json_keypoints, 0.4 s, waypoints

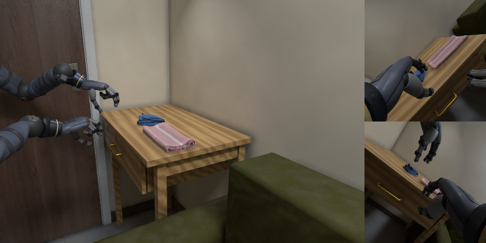R 528 -16 821, 59 17 -79, 76 21 61, 36, tips 15 21 124, 24 72 125, 6 73 125, -10 40 66, -21 39 59. L 603 80 919, 34 -9 -94, -90 26 -35, 54, tips 15 -13 125, 24 -81 125, 6 -82 125, -10 -40 66, -21 -39 60. Base. Camera 469 -963 1144, 40 87 -28, 91 -42 0
{"right": {"points": [457.1, -36.5, 916.2, 506.1, -21.9, 804.1, 549.0, -10.4, 838.4], "thumb": [15.0, 21.4, 124.0], "index": [23.6, 72.2, 125.3], "middle": [6.3, 72.8, 125.3], "ring": [-9.9, 40.2, 65.9], "little": [-21.0, 39.3, 59.3]}, "left": {"points": [562.9, 90.9, 1031.7, 570.0, 89.8, 906.4, 636.5, 70.7, 932.1], "thumb": [14.8, -12.7, 124.7], "index": [23.7, -81.3, 125.4], "middle": [5.9, -81.8, 125.4], "ring": [-9.8, -40.2, 66.1], "little": [-21.2, -38.9, 59.6]}, "base": [0.0, 0.0, 0.000]}

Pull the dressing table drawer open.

{"right": {"points": [481.7, 47.4, 845.4, 542.6, 68.9, 740.5, 580.1, 82.2, 780.0], "thumb": [15.0, 20.9, 124.3], "index": [23.4, 72.8, 125.4], "middle": [6.6, 73.4, 125.1], "ring": [-9.9, 40.2, 66.0], "little": [-21.4, 39.4, 58.7]}, "left": {"points": [658.8, 139.5, 1031.8, 662.7, 138.6, 906.4, 725.9, 109.2, 930.2], "thumb": [14.9, -12.5, 124.7], "index": [23.7, -81.4, 125.4], "little": [-20.6, -39.0, 59.1]}, "base": [0.2, 0.0, 0.000]}
